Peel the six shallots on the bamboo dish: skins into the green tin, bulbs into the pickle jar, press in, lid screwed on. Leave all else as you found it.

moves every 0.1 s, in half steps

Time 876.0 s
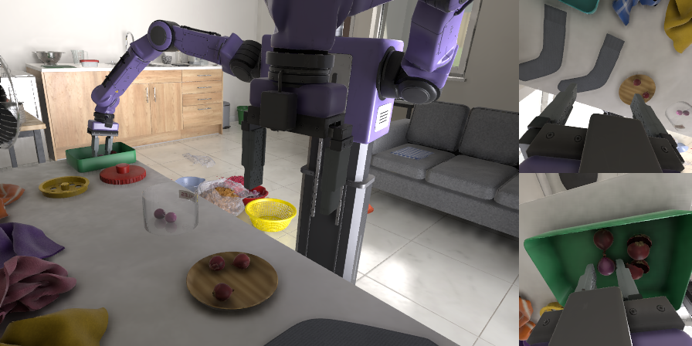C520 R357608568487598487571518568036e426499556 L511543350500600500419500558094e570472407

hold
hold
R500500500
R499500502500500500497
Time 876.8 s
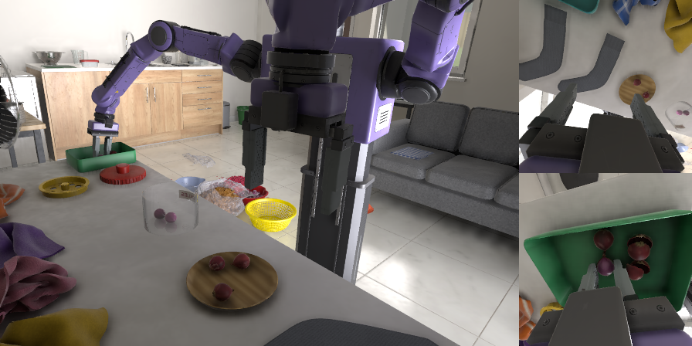C520 R357608568487598487571519568029e426500556 L511543349500600500419500558094e570472407

R500500500500500500497
hold
hold
R502500501500500500496
R502500501500500500509
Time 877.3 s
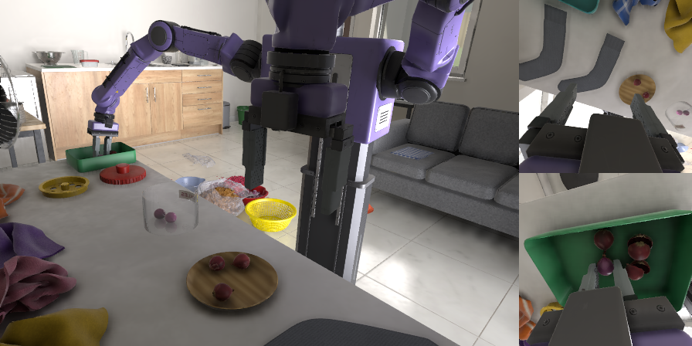C520 R357608568487598487571519568028e426500556 L511543349500600500419500558094e570472407

hold
hold
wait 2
R501464498
R500428492
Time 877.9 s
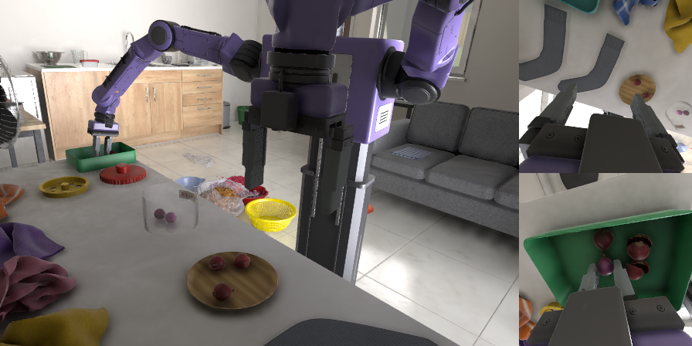C520 R357607568487598487571518568029e426499556 L511543349500600500419500558094e570472407

R505400462502494501500
R514400427502488499500
R523424386505482497500
R527454358506476495500
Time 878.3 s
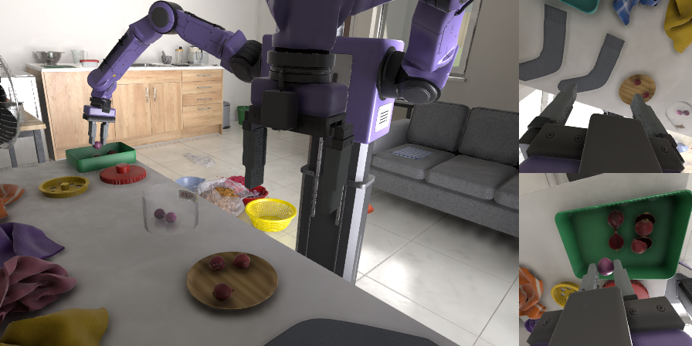C520 R358592559487598488568518571029e429485548 L511543349500600500419500558094e570472407

R534476341508474494500
R540486336508472494500
R548486337506470494500
R557486342506470495500
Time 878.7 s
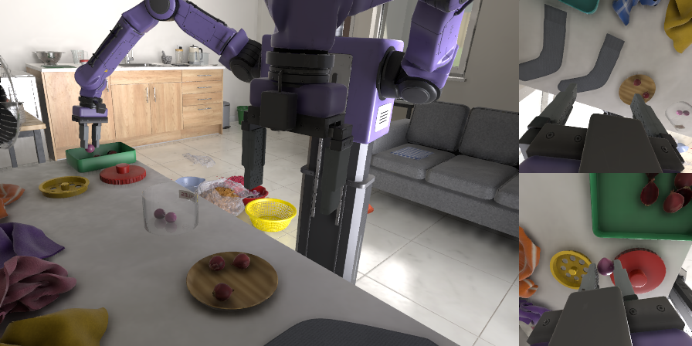C520 R364588532492599491556512582029e431477533 L511543349500600500419500558094e570472407

R566484347506468494500
R575484351506468494500
R586486355504468493500
R597486362504468493500
